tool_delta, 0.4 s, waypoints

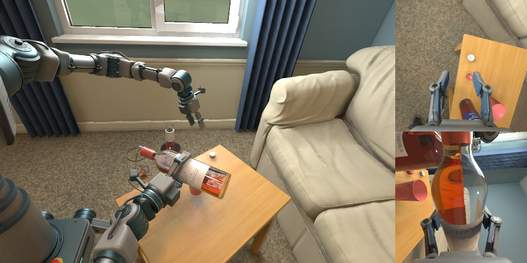R -17 440 426, 54 0 84, 4 -100 -2, 72. L 18 512 755, 32 94 7, 71 -19 -68, 52. Camera 1174, 2 59 81, 100 -4 0

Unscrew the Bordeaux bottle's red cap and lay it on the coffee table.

R500502499500500499490 L500500499
